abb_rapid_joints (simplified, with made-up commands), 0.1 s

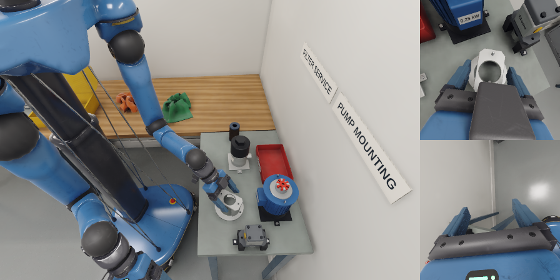R joints 20 -13 140 0 -87 -133, 431 -345 163, 60 -22 -77, -76 -44 -47, 94. L joints -29 -1 110 -12 -71 18, 521 21 69, 63 -12 -77, -19 -98 0, 82. Torso joints 669. Base. Camera 606 -330 836, -27 60 -75, 93 36 -4
T_ROB_R: MoveAbsJ [20.3,-12.9,140.1,0.1,-87.4,-132.6], v10, fine, tool0;
T_ROB_R: g_MoveTo 94.0;
T_ROB_L: MoveAbsJ [-29.1,-0.8,110.1,-12.1,-71.1,18.2], v10, fine, tool0;
T_ROB_L: g_MoveTo 81.7;
Set_torso [669.3];
Set_base [0.0,0.0,0.0];

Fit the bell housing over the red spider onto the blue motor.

T_ROB_L: MoveAbsJ [-29.1,-0.8,110.2,-12.1,-71.1,18.2], v10, fine, tool0;
T_ROB_L: g_MoveTo 41.7;
Set_base [-0.2,-0.1,0.0];
